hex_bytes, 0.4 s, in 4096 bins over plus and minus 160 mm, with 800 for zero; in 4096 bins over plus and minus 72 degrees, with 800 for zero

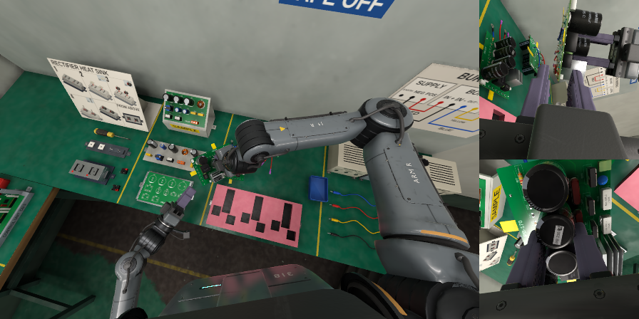R -73 582 185, -39 88 27, 39 42 -82, 34. L -185 612 77, 57 0 82, 41 -87 -28, 24. Base. Camera 817, 0 95 31, 100 0 0

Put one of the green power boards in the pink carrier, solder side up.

7107B182681F7F1850FFF8237ED99E800800800BF3800800800
